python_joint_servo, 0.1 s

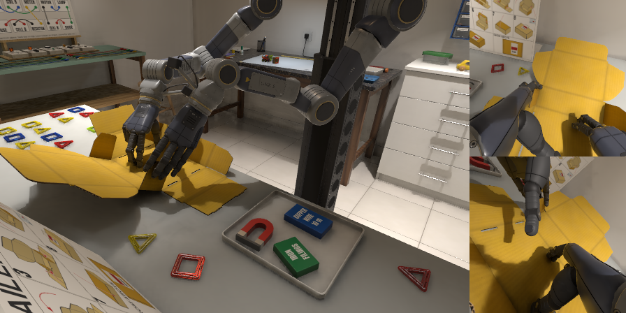R joints 46 48 -74 75 48 -54 -5, 588 -186 815, 2 0 -100, 90 44 2, 92, tips 14 -9 123, 23 99 126, 6 96 124, -10 41 65, -21 40 59. L joints -36 38 12 69 -15 -67 76, 610 -78 877, 19 -61 -77, -80 -55 24, 96, tips 15 37 106, 25 -131 106, 3 -135 106, -12 -131 105, -30 -124 84. Torso joints 580. Base. Camera 961 498 1209, -65 -60 -47, -69 72 3
right.servo_j([0.799, 0.835, -1.286, 1.317, 0.838, -0.940, -0.079])
right.gripper.move(0.092)
right.move_thumb(0.014, -0.009, 0.123)
right.move_index(0.023, 0.099, 0.126)
right.move_middle(0.006, 0.096, 0.124)
right.move_ring(-0.010, 0.041, 0.065)
right.move_little(-0.021, 0.040, 0.059)
left.servo_j([-0.628, 0.663, 0.206, 1.202, -0.266, -1.161, 1.332])
left.gripper.move(0.096)
left.move_thumb(0.015, 0.037, 0.106)
left.move_index(0.025, -0.131, 0.106)
left.move_middle(0.003, -0.135, 0.106)
left.move_ring(-0.012, -0.131, 0.105)
left.move_little(-0.030, -0.124, 0.084)
torso.move(0.580)
base.move(0.000, 0.000, 0.000)

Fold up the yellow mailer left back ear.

right.servo_j([0.809, 0.804, -1.300, 1.286, 0.837, -0.900, -0.109])
right.gripper.move(0.076)
right.move_thumb(0.015, -0.004, 0.124)
right.move_middle(0.006, 0.097, 0.125)
right.move_ring(-0.010, 0.041, 0.064)
left.servo_j([-0.646, 0.591, 0.201, 1.276, -0.239, -1.131, 1.318])
left.move_index(0.017, -0.127, 0.108)
left.move_middle(0.005, -0.127, 0.110)
left.move_little(-0.030, -0.125, 0.083)
torso.move(0.579)
